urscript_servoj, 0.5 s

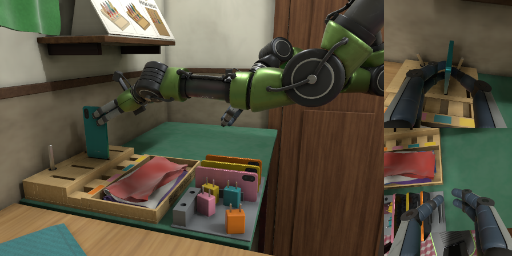R joints -13 -26 136 24 -65 105, 416 -139 157, 52 -14 -84, -26 -96 0, 16, tips 0 -17 146, 12 15 147, -12 16 147. L joints -21 28 65 51 -42 52, 771 -88 172, 85 -17 -49, -20 -98 -2, 2, tips 0 10 145, 12 -9 146, -12 -9 146. Torso joints 678. Base. Camera 467 710 350, 6 -97 -25, -100 -6 -1
servoj([-0.2272, -0.4592, 2.3694, 0.4222, -1.1362, 1.8287]) # right
rq_move(223) # right
set_thumb([0.000, -0.017, 0.146]) # right
set_index([0.012, 0.015, 0.147]) # right
set_middle([-0.012, 0.016, 0.147]) # right
servoj([-0.3737, 0.4820, 1.1373, 0.8854, -0.7302, 0.9108]) # left
rq_move(251) # left
set_thumb([0.000, 0.010, 0.145]) # left
set_index([0.012, -0.009, 0.146]) # left
set_middle([-0.012, -0.009, 0.146]) # left
set_torso([0.678])
set_base([0.000, 0.000, 0.0000])

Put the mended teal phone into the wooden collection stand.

servoj([-0.2255, -0.4557, 2.3664, 0.4235, -1.1381, 1.8278]) # right
set_thumb([0.000, -0.017, 0.145]) # right
set_index([0.012, 0.016, 0.147]) # right
set_middle([-0.012, 0.017, 0.147]) # right
servoj([-0.3726, 0.4866, 1.1183, 0.8991, -0.7218, 0.8935]) # left
rq_move(255) # left
set_thumb([0.000, -0.009, 0.135]) # left
set_index([0.012, 0.012, 0.135]) # left
set_middle([-0.012, 0.010, 0.136]) # left
set_base([0.000, 0.000, 0.0001])
